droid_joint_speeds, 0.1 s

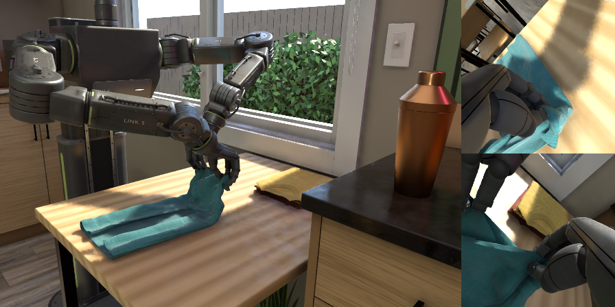R joints 76 27 -94 87 100 -40 -32, 517 33 98, 2 11 -99, 14 98 11, 0, tips 16 41 101, 18 51 106, 4 47 105, -11 42 102, -23 43 92. L joints 98 39 -120 116 104 -37 -34, 394 59 102, 0 10 -100, 13 99 10, 0, tips 16 -42 101, 19 -48 106, 6 -45 105, -11 -40 102, -23 -41 92. Torso joints 702. Base. Camera 1117 -579 421, -66 70 -28, 72 69 2

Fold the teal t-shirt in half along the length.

[0.02, 0.24, 0.09, 0.22, 0.04, 0.00, -0.05, 1.00, 0.000, 0.000, 0.000, 0.000, 0.000, 0.000, 0.000, 0.000, 0.000, 0.000, 0.000, 0.000, -0.001, -0.010, 0.000, 0.17, -0.25, 0.05, 0.02, -0.05, -0.13, 0.39, 1.00, 0.000, 0.000, 0.000, 0.000, 0.000, 0.000, 0.000, 0.000, 0.000, 0.000, 0.000, 0.000, 0.000, 0.000, 0.000, 0.000, 0.000, 0.000, 0.00]
